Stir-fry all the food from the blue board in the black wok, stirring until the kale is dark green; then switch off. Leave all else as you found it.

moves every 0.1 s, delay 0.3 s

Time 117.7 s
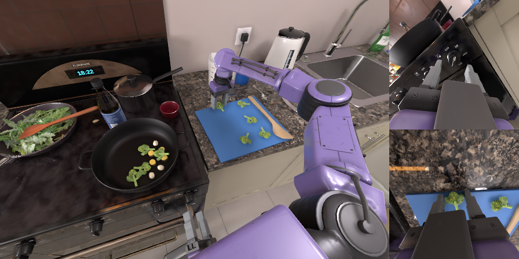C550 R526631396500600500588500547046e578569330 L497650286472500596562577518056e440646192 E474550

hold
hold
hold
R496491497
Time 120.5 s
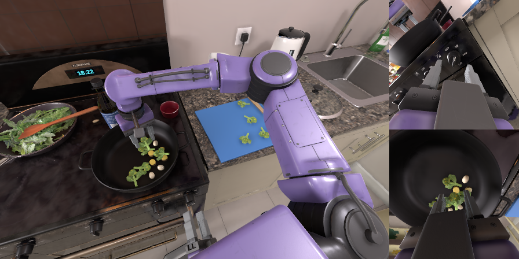C550 R453617330501600500581499559044e536553330 L497650286472500596562577518056e440646192 E474550

hold
R497505498
hold
hold
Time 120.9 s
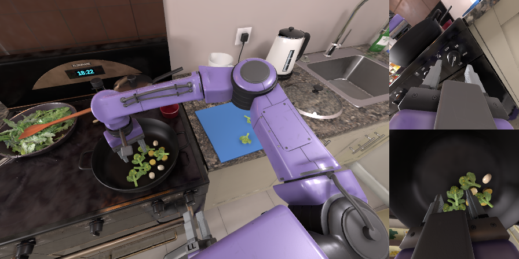C550 R447624325500600500580500560055e530556329 L497650286472500596562577518056e440646192 E474550

hold
hold
R504490502
R510480504500499500500
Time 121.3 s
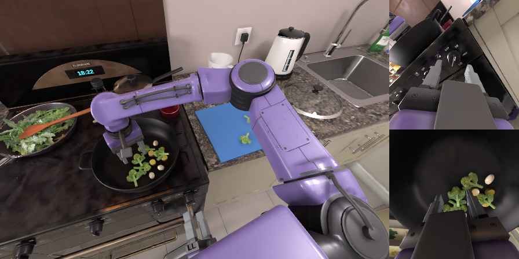C550 R446625325500600500580500560055e529556329 L497650286472500596562577518056e440646192 E474550

R522470509
R535465514500498500506e537484504
R548467520500498500500e550488506
R558471524500497500500e559493506
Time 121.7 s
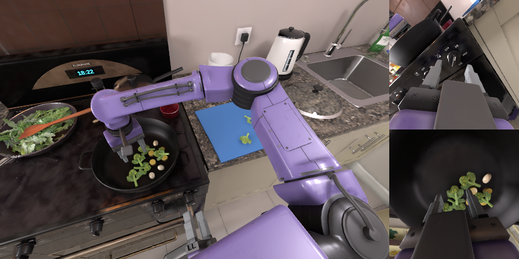C550 R449621326500600500580500561055e532554329 L497650286472500596562577518056e440646192 E474550

R565478527e565495503
R568484528500497499500e567499500
R570490529e567504497
R571494529500497499500e566507493
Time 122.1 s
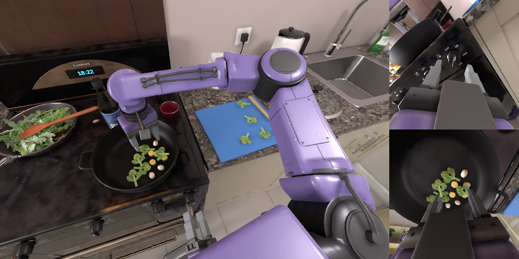C550 R464612332499600500578500562061e548551331 L497650286472500596562577518056e440646192 E474550

R571497530e565512490
R572500530500497499500e564514486
R571502529e560519484
R571504529500497499500
